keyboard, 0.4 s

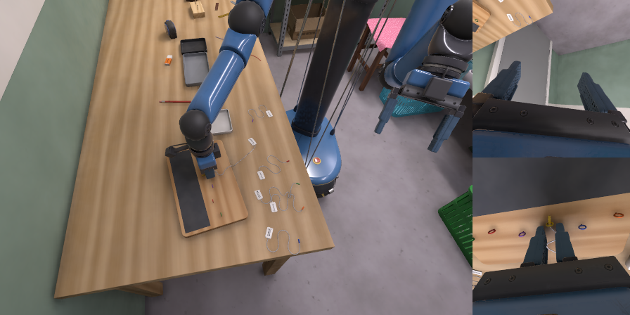R -86 706 390, 6 100 -3, -33 5 94, 18. L 351 416 312, -28 75 -60, 88 -6 -48, 94. Camera 739, 0 85 53, 100 0 0

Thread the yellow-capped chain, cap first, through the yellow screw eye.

R> a5 r1 s1 k1 e1 j1
